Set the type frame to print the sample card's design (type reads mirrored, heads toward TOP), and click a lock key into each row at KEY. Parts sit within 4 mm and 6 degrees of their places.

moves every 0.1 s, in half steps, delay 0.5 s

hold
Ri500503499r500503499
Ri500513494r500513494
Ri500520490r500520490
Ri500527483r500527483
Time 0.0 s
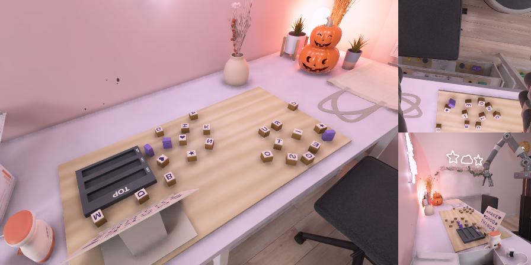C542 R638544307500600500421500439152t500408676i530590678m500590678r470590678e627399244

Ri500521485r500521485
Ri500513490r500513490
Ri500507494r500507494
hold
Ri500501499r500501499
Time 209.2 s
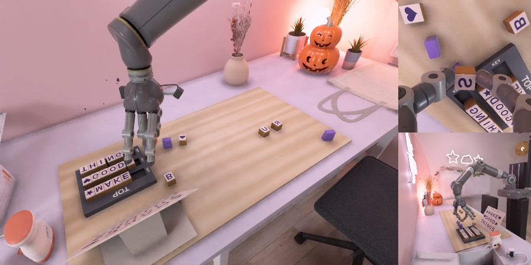C542 R457600362499599487495487401024t500476676i530607670m500523678r470607670e535488327

R495508506502496501500e514540520
hold
R498498499
hold
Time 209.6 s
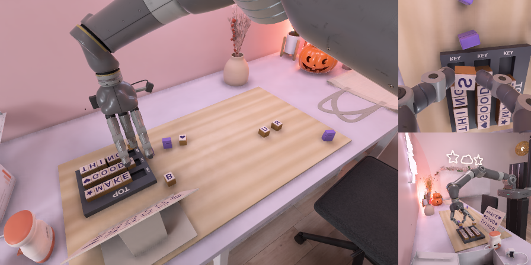C542 R442602363506599487544486412024t500476676i530607670m500523678r470607670e518502324

hold
R503500497500498500500 B502500500
R508500491 B505500500
R511500488 B508500500
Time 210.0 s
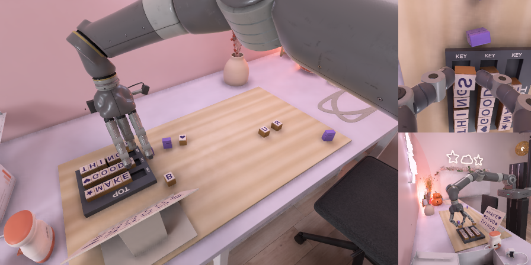C542 R440605364507599488549487414024t500476676i530607670m500523678r470607670e519510327

R513500485 B511500500
R514498481 B512500500
R516500479 B512500500
R516500482 B512500500
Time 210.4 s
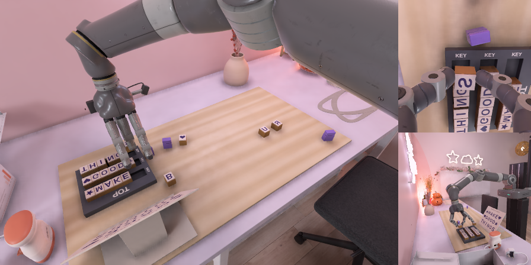C542 R440604364507599489550487414024t500476676i530607670m500523678r470607670e519510327

R510498485 B510500500
R508500491 B507500500
hold
R501498498
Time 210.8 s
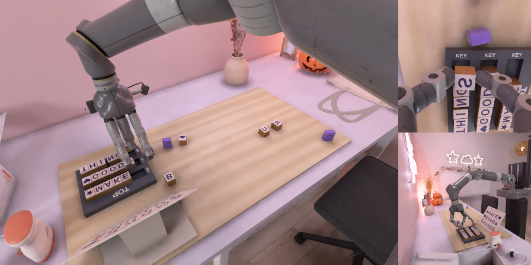C542 R440605364506599489550487415024t500476676i530607670m500523678r470607670e521506332

hold
hold
R500500500
hold
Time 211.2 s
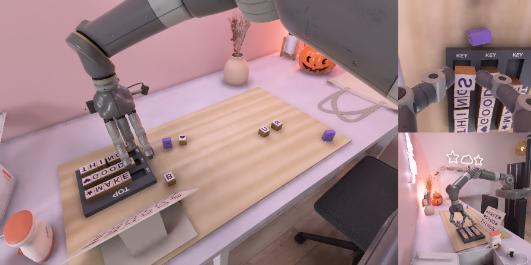C542 R440605364507599489550487414024t500476676i530607670m500523678r470607670e522503336

hold
R497514500497496500500
R496526502496492502500
R497526500499492502500
R499516502
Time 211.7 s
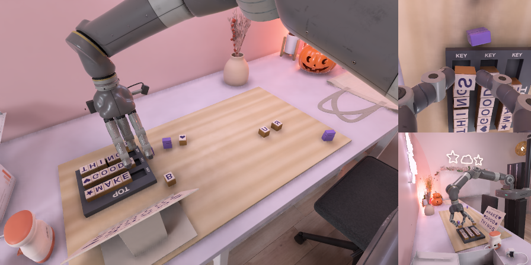C542 R440605364507599489550487415024t500476676i530607670m500523678r470607670e522503337

R500510500500500500500
R500508503
R500504503502500501500
R501502498506500502500
